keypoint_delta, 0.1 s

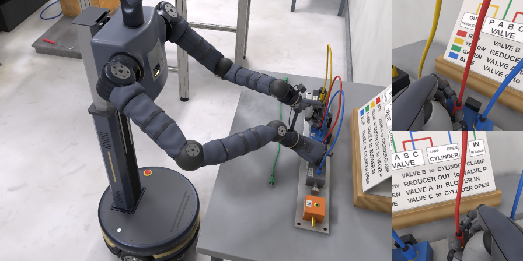R 433 995 968, 50 72 48, 72 -5 -69, 2, tips 20 36 105, 18 60 108, 6 46 62, -10 44 56, -22 42 50. L 466 994 1092, 37 71 -61, -86 2 -50, 3, tips 19 -34 106, 18 -59 109, 7 -45 63, -10 -43 56, -22 -42 51. Base. Camera 1057, -1 68 74, 100 1 0

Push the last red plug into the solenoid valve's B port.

R500500499502500497496501503t500515492i504483489m500500500r500500500l500500500 L500498499504499502496499498t500484490i504518488m500501500r500500500l500500500 B500500500
